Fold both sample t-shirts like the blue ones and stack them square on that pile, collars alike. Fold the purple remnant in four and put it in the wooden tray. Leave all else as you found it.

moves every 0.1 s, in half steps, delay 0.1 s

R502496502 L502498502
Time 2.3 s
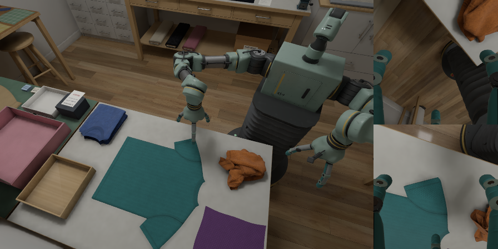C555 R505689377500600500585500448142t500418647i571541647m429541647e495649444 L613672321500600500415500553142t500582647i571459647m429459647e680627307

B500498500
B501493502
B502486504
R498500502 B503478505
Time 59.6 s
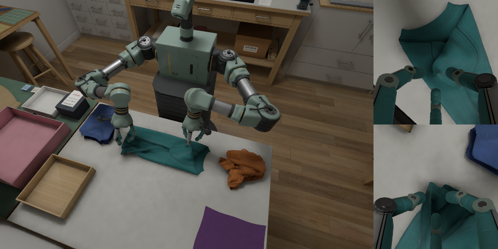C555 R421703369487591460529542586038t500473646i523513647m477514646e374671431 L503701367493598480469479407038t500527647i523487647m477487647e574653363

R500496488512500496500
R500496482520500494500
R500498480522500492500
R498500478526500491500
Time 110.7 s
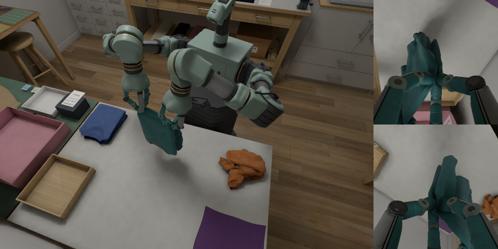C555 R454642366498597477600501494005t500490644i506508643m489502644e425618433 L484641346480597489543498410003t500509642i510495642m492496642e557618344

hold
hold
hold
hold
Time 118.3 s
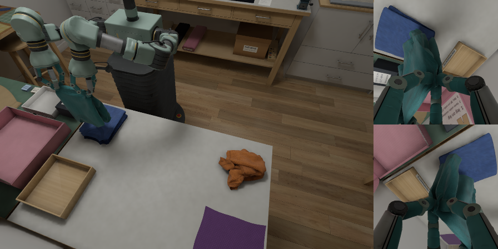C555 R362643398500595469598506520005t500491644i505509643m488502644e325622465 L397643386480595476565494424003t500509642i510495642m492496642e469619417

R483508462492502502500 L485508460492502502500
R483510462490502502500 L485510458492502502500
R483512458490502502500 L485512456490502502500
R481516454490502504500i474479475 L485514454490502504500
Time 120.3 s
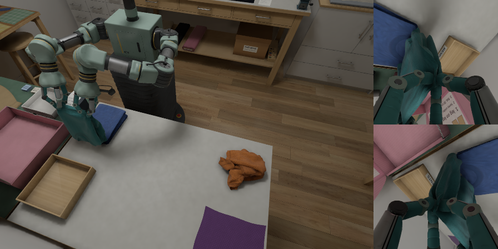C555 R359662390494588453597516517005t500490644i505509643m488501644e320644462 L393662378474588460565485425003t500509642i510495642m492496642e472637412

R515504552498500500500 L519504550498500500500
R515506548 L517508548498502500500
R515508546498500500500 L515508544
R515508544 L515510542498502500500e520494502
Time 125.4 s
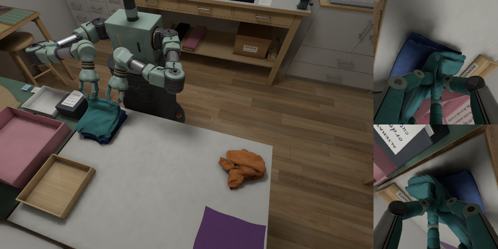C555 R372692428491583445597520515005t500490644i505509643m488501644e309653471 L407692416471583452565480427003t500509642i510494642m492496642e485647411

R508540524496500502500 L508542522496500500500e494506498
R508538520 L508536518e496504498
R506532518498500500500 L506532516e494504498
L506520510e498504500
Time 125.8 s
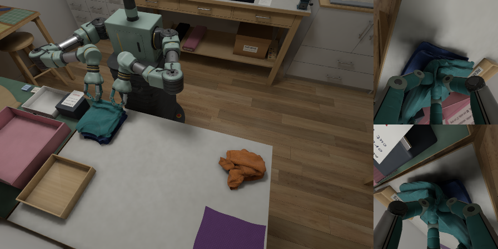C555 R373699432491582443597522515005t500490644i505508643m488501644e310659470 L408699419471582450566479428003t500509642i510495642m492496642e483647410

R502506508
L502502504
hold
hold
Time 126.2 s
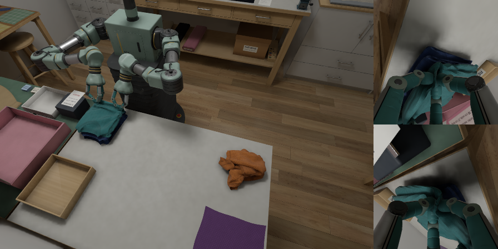C555 R374702433491582443597521515005t500490644i505508643m488501644e310661470 L408702420471582450566479428003t500509642i510495642m492496642e483647410

R500502504 L502502504
R500504506 L504504506
R502506508 L504508506
R502506510 L504506506
hold
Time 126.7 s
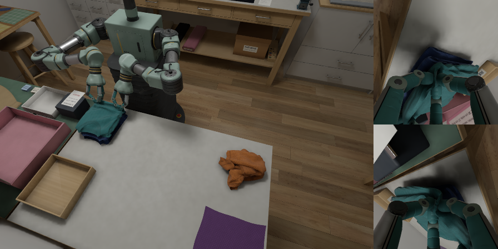C555 R374703433491582443597521515005t500490644i505508643m488501644e310662470 L409703421471582450566479428003t500509642i510494642m492496642e482648410

Rt500522485i477481478m531488477
Rt500518489i481483484m526491483
R500496504t500516490i483485486m524492485 Lt500482488i474515480m523513481
Rt500511494i489488491m518495490 Lt500486491i478513485m519510486
Rt500500499i501495499m506502498 L502498504t500487493i480511487m517509488
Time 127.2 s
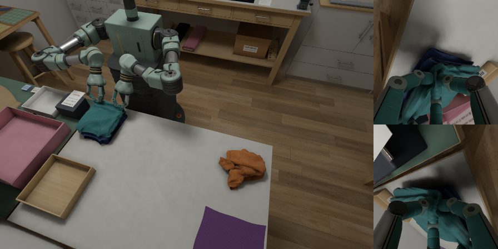C555 R374703434491582443597521515005t500490644i505509643m488501644e310662470 L409703421471582450566479428003t500509642i510494642m492496642e482648410

Rt500492502i510500503m497507502 Lt500492496i486508492m512506493
R500496504t500491502i511501503m496508502 Lt500502501i497502499m501500500
Rt500492502i510501502m495507502 L502498502t500508503i505497503m493495504
Rt500494500i509503501m494506501 Lt500512503i509495503m489492504
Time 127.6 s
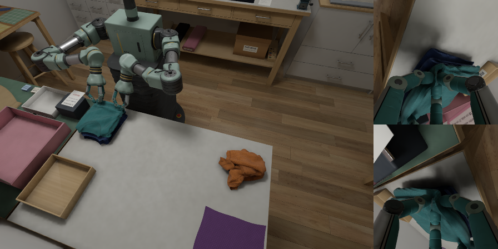C555 R374703434491582443597521515019t500482646i515509646m485508646e310662470 L409703422471582450566479428006t500511644i510494644m491496643e482648410

Rt500497500i504502500m496503500 Lt500512503i510494503m489492504
Ri500501500m498500500 Lt500506501m493495502
Rm500499500 Lt500501500i502499500m498499500
Rt500497500i501501500m498500500 L500496502t500501500i502499500m498499500
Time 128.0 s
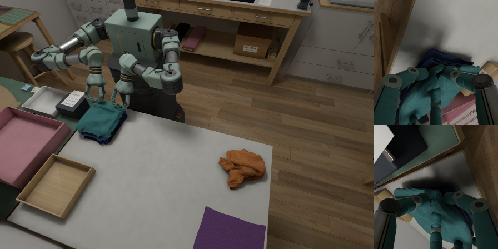C555 R374703434491582443597521515028t500478646i519511647m481511647e310661470 L409703422471582450566479428030t500523647i520489647m480488647e482648410

R500496502
Rt500498500 Li501499500m499499500
hold
Rt500497500i503502500m498502500 Lt500503500i502499500m498499500
Rm498502500
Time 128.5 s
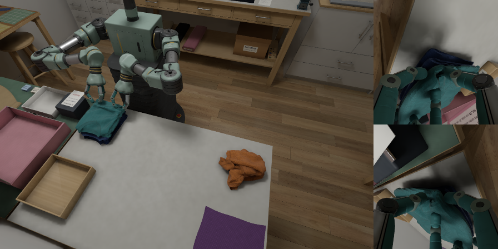C555 R374703434491582443597521515033t500476646i521512647m479512647e310661470 L409703422471582450566479428032t500524647i521488647m479488647e482648410

Rt500498500 L502496502i502499500m498499500
hold
R502494504t500499500m499500500 Lt500501500i501499500m498499500
R502488510502500500500 L504488508502500500500i501499500m499499500
R502478516506500498500t500498500i501501500m498501500 L506480512506500498500t500502500i502499500m498499500
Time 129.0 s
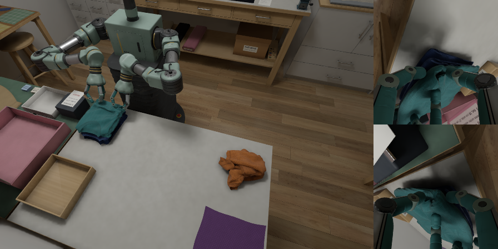C555 R374703434491582443597521515038t500473646i524514647m477514647e310661470 L409703422471582450566479428038t500527647i523487647m477487647e482648410

R502470520510500496500t500499500 L510468518510500498500
R500462522512500494500t500498500i502501500m498501500 L512464518512500496500t500502500i502499500m498499500
R498458520514500494500 L514458514514500496500
R496454514516500494500 L514456508516500494500
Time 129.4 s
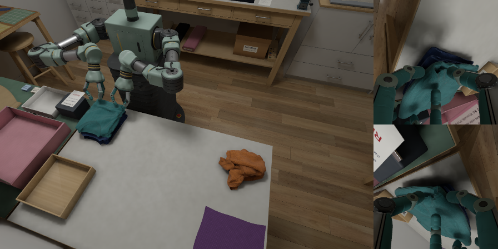C555 R374699437492585447597519516041t500471646i525514647m475514647e309655471 L411699424472584454565482427042t500529647i525486647m475486647e484645411

R492452508518500494500 L514452502518500494500
R488452506520500494500 L514450498520500492500
R484450504520500494500 L514450494520500494500
R484450502520500494500e486476518 L514450492520500494500
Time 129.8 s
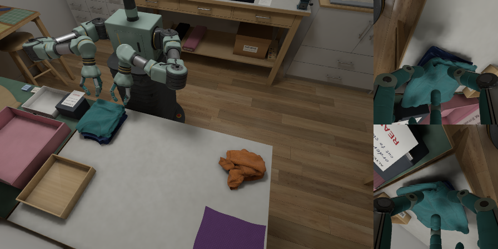C555 R372691439496590456598513517043t500470647i526515647m474515647e307647474 L413691425476590463565487425043t500530647i526485647m474485647e488641412

R484452502518500494500 L514454490518500494500
R484456500516500494500 L514456490516500494500
R484460498514500496500 L512462488514500494500
R486468498512500496500 L510466490512500496500
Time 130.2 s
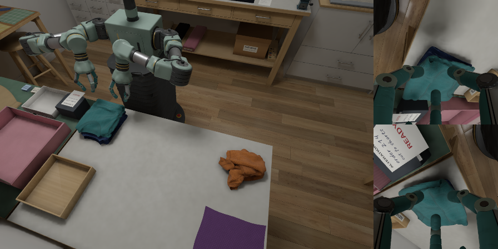C555 R370683439499594467598507518043t500470647i526515647m474515647e304642477 L416683423480594474564493424044t500530647i526485647m474485647e492638413

R490480500 L508480494
L504490498
R500496502
hold
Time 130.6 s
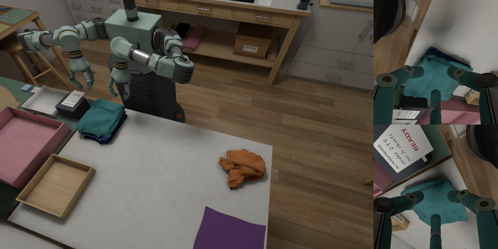C555 R367679439501596472598504519043t500470647i526515647m474515647e303639479 L417679421481596479564496423044t500530647i526485647m474485647e493636414

hold
B500502500
B501508500
B503516500
B504525500
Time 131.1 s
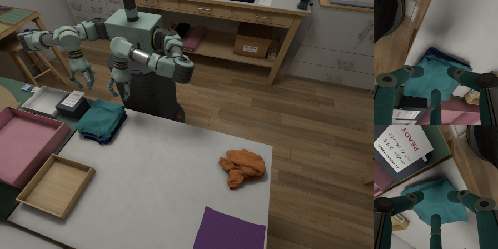C555 R368679439501596472598504519043t500470647i526515647m474515647e304639478 L417679421482596479564496423044t500530647i526485647m474485647e494636413

B506534501
B507543501
B508550501
B509556501
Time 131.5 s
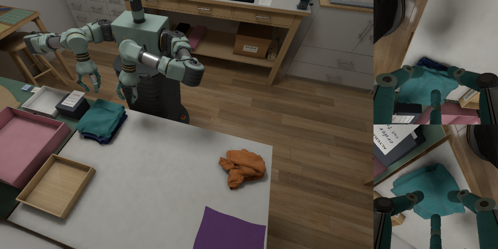C555 R380679432501596472598504519043t500470647i526515647m474515647e317639471 L430679415482596479564496424044t500530647i526485647m474485647e507636407

B510561502
B510565502
B511568501
B511571501
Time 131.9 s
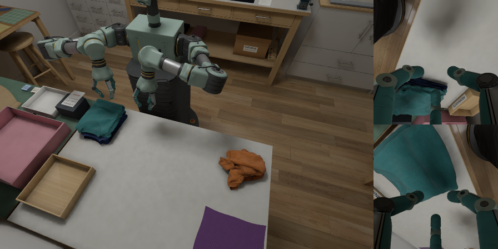C555 R403679420501596472598504519043t500470647i526515647m474515647e339639460 L452679403482596479565496424044t500530647i526485647m474485647e529636396

B512573502
B512573502
B512572502
B511570501
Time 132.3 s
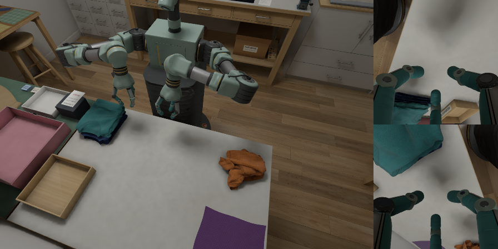C555 R430679406501596472598504520043t500470647i526515647m474515647e366639445 L480679389482596479565496424044t500530647i526485647m474485647e556636382

B510566501
B510562501
B509557502
B508550501
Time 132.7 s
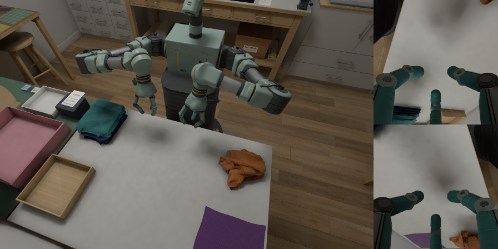C555 R456679393501596472598505520043t500470647i526515647m474515647e391639432 L506679376481596479565496424044t500530647i526485647m474485647e582636369

B507543501
B506536501
B504528501
B503518500
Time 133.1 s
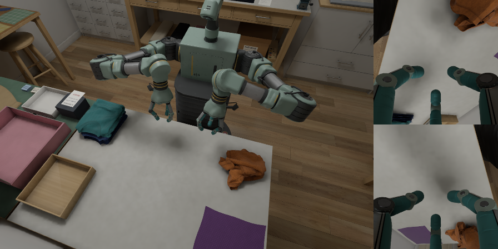C555 R473679384501596472598505520043t500470647i526515647m474515647e408639423 L523679367481596479565496424044t500530647i526485647m474485647e599636361

B502509500
hold
hold
hold
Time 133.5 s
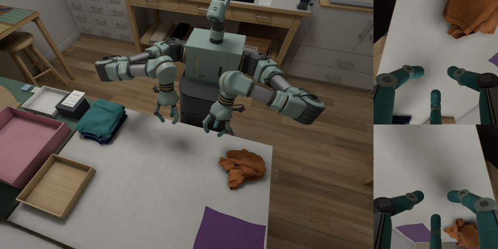C555 R478679382501596472598505520043t500470647i526515647m474515647e412639421 L527679365482596479566496425044t500530647i526485647m474485647e603636359

hold
hold
hold
hold
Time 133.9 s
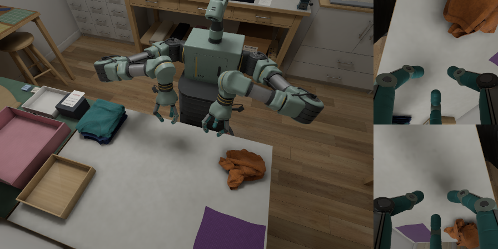C555 R477679382501596472598504520043t500470647i526515647m474515647e412639421 L527679365482596479565496425044t500530647i526485647m474485647e604636359

hold
R512500498502500498500 L510496496500502498500t500501500i501500500
R526502493506500496500t500499500i501501500m499501500 L522494490500506498500m499499500
R540504489510500494500 L534494481500508496500
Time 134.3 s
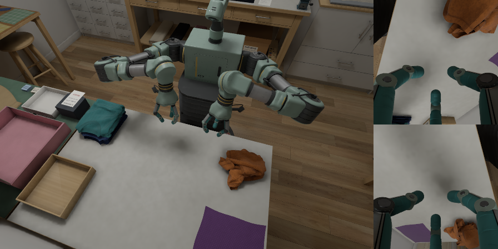C555 R478679382502596472598504520043t500470647i526515647m474515647e413639420 L527679365482596479565496424044t500530647i526485647m474485647e604636359

R548504487512500492500t500499500i501501500m498501500 L540494477500510496500t500501500i501499500m499499500
R552508485514498492500 L544492475500512494500
R554510483514498490500t500499500i501501500 L545492473500512494500t500502500i501499500m499499500
R558512481516498490500 L547490471498514494500
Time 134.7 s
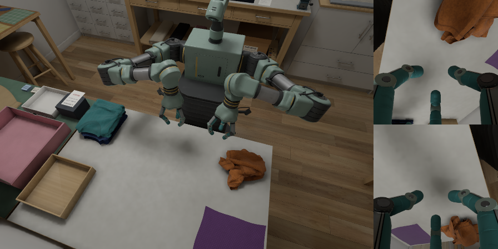C555 R486680379506598479598498521046t500469647i527516647m473516647e418640415 L534678361483597480561494421046t500531647i527485647m473484647e611635361

R560514481516500490500t500498500i502501500m499501500e543526457 L551490469498514494500t500502500i502499500m498499500
R564516479516500488500e551528455 L555490469498514494500
R566518479516500488500t500499500e551532457 L557490467500514492500t500501500
R566518479512498490500e553530459 L557490467500516492500
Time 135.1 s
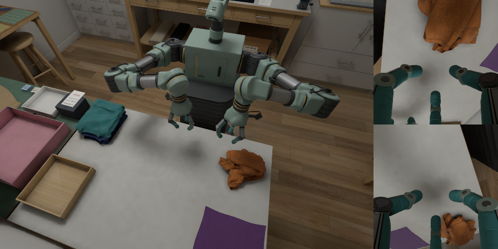C555 R496683376512599489597490521049t500467647i528517647m472516647e426643407 L543677355485597481553492416050t500533647i529484647m472483647e620634364

R566522481506498492500e551530463 L557490465500516492500t500502500i501499500m498500500
R564524479e551532465 L557490465498516492500
R564526479498500496500e553532467 L557490465498516492500i502499500m498499500
R562526479498500496500e553536469 L555488467498516492500
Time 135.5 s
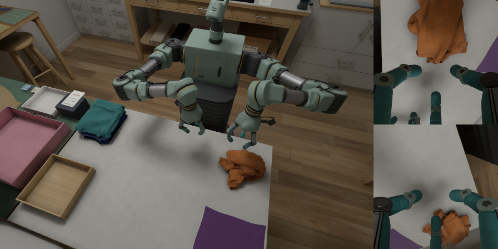C555 R508688372517598495596484521050t500467647i529517647m472517647e435648400 L553676349488598482544489411053t500535647i530483647m470483647e628634369

R562530479498500496500 L555492467500516492500t500501500
R558530479498500496500 L553488467500514492500
R556532479498502496500 L553490467500514494500t500502500i501499500m499499500
R552530481498502496500 L549490469498514494500
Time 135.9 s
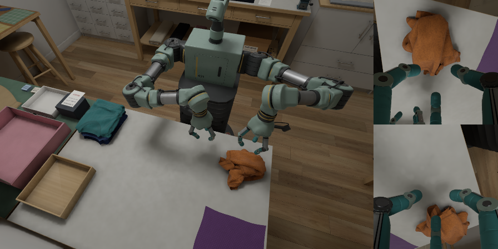C555 R520693368519598494596482521050t500467647i529517647m472517647e445653395 L564675342491598483535487407056t500536647i531482647m469482647e635633373

R548530481498500496500 L547492473498514494500i501499500
R544528483498500496500 L542492475498512494500
R540526485 L540492477500510494500t500501500i501500500m499499500
R536524487498500496500 L534490479500508494500
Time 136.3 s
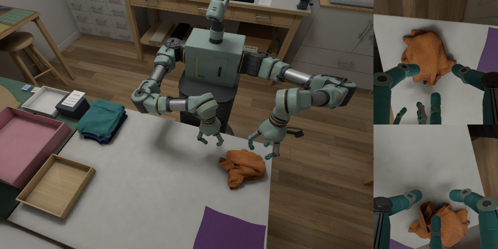C555 R529699364521597494596480521050t500467647i529517647m472517647e453658392 L573674337492598483526486405058t500537647i532481647m468482647e639632376

R530520489 L530492483500508494500
R518514494e524526496 L518494490
Lm500500499
R500498502
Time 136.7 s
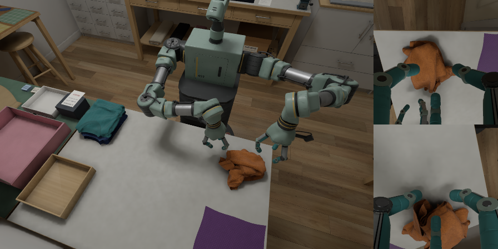C555 R535703361523597493595479521050t500467647i529517647m472517647e458663391 L578673333495599484521485403060t500538647i532481647m467481647e640632377

hold
hold
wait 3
R496496502 L496496504
hold
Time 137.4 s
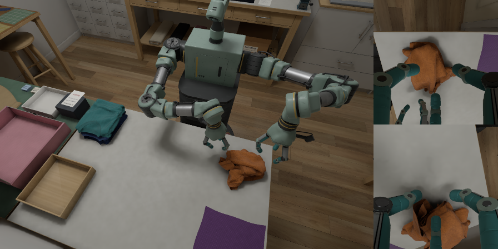C555 R535703361523597493595479521050t500467647i529517647m472517647e458664391 L579673333495599484521485403059t500538647i532481647m468481646e640632377

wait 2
L500496502
hold
R502498504498502500500t500501500i499499500
R506498506494506500500
R512498508492510500500t500502500i496498499m503498499
